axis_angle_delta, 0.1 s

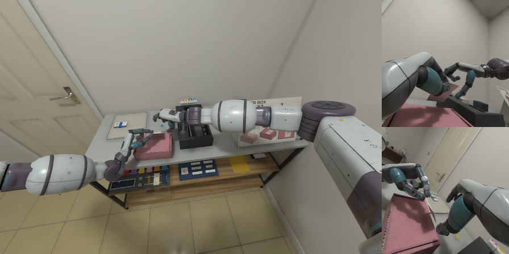R 696 170 174, 24 45 -86, 38 77 51, 53, tips 21 7 153, 21 108 155, 9 54 93. L 624 223 175, 57 -80 -18, -60 -25 -76, 0, tips 24 -49 153, 25 -67 155, 9 -56 79. Base. Head 0 45. Camera 149 -1 699, 71 0 -70, 0 -100 0

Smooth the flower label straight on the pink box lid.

right position: 1.4 0.9 0.4; rotation: -0.42 0.43 0.80 4.8; gripper: 5.3; thumb: 0.0 0.0 0.0; index: 0.1 0.0 0.0; middle: 0.0 0.0 0.0
left position: -1.1 -0.2 -0.3; rotation: -0.87 -0.36 -0.33 1.4; thumb: 0.0 -0.2 -0.1; index: 0.1 0.4 -0.1; middle: 0.0 0.1 0.2
base: 0.0 0.0 0.0
